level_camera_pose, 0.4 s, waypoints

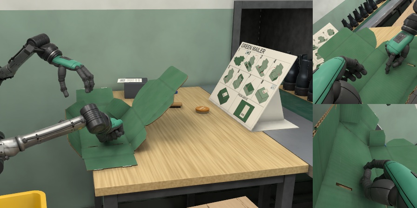R -148 468 1073, 17 94 30, 4 -31 95, 0, tips 33 78 95, 29 109 121, 6 40 64, -10 38 59, -22 38 55. L -277 317 1205, 22 97 -14, -95 24 20, 67, tips 16 -6 124, 21 -88 125, 4 -89 125, -12 -89 122, -28 -91 109. Base. Camera 1211, 0 29 96, 100 0 0
R463617518517594530504469595000t500500500i500500500m500500500r500500500l500500500 L431579551522597486405524520067t500500500i500500500m500500500r500500500l500500500 B500500500

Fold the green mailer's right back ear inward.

R463618518517594528504471596000i500493502r500499500 L427583546506600501401506487068t499500500
